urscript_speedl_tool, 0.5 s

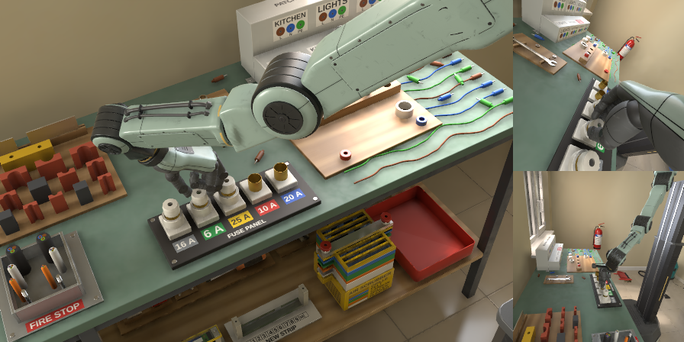R -178 887 825, -1 100 1, 93 0 37, 19, tips 24 38 148, 30 72 149, 9 80 151, -13 52 67. Base. Camera 975, -4 71 70, 100 6 0

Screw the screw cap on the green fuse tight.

speedl(in_tool([0.001, 0.000, 0.000, 0.00, 0.00, 0.01]), a=5)
rq_move(255)
set_thumb([-0.013, -0.001, 0.001])
set_index([0.001, 0.000, 0.000])
set_middle([0.000, 0.005, 0.004])
set_ring([0.000, 0.000, 0.000])
set_base([0.000, 0.000, -0.002])
